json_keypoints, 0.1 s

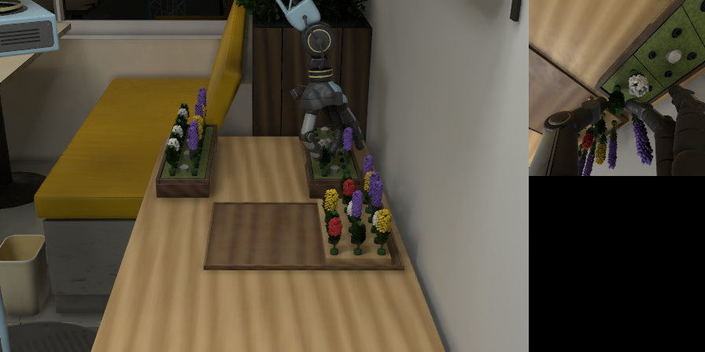R 765 -301 120, 1 -14 -99, 98 19 -1, 29, tips 0 -28 176, 30 94 177, 0 24 177, -30 95 176. Base. Camera -223 -1707 780, 46 80 -39, 87 -50 0
{"arm": {"points": [762.8, -283.9, 238.4, 740.6, -305.7, 120.0, 788.5, -296.5, 119.4], "thumb": [0.0, -27.8, 175.6], "index": [30.3, 94.4, 176.7], "middle": [0.0, 24.3, 177.1], "ring": [-30.3, 94.9, 175.9]}, "base": [0.0, 0.0, 0.000]}

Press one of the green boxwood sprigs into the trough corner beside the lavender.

{"arm": {"points": [763.1, -284.0, 240.5, 747.7, -304.3, 121.9, 781.6, -297.9, 121.5], "thumb": [0.0, -17.7, 173.0], "index": [30.3, 94.3, 176.8], "middle": [0.0, 10.3, 172.7], "ring": [-30.3, 94.5, 176.0]}}
